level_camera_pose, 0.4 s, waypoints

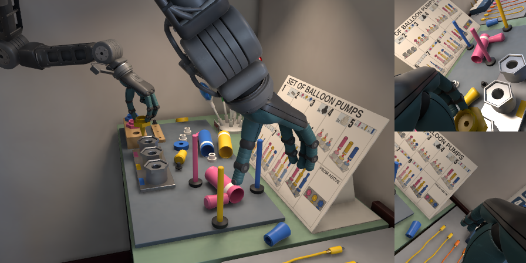R 108 259 472, -1 100 1, 86 0 50, 96, tips 15 -12 123, 21 106 124, 4 106 125, -13 107 122. L -178 371 1020, 1 100 0, -95 1 31, 31, tips 15 -22 124, 24 -68 125, 6 -68 124, -10 -42 57. Base. Camera 1285, 0 38 92, 100 1 0
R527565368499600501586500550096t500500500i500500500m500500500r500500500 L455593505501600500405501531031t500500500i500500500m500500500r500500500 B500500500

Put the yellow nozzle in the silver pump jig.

L464594486501600500427501568017t503480495i498514496m501506498r500500499
